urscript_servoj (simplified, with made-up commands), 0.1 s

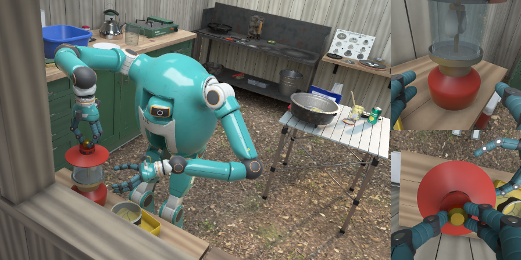R joints 117 38 -77 76 104 -94 -41, 527 -24 272, 0 0 -100, -25 97 0, 19, tips 0 -18 146, 12 18 146, -12 17 146. L joints 26 50 -36 125 -152 21 -73, 457 57 109, 62 -74 -26, -77 -64 0, 108, tips 0 63 146, 12 -62 146, -12 -62 146. Torso joints 446. Base. Camera 1249 728 912, -79 -38 -48, -49 86 13
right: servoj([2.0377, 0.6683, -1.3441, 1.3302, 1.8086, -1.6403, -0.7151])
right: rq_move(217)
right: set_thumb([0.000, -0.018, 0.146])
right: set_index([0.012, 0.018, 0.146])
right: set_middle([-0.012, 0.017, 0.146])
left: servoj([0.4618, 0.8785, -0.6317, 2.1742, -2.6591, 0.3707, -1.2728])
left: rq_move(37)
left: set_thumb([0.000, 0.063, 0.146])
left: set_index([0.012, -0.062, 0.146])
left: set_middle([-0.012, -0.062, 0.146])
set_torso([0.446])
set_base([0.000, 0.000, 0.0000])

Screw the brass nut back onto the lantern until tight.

right: servoj([2.0488, 0.6747, -1.3734, 1.3395, 1.8293, -1.6173, -0.2529])
right: rq_move(247)
right: set_thumb([0.000, -0.010, 0.143])
right: set_index([0.012, 0.013, 0.145])
right: set_middle([-0.012, 0.012, 0.145])
left: servoj([0.4616, 0.8782, -0.6343, 2.1715, -2.6587, 0.3696, -1.2732])
left: rq_move(36)
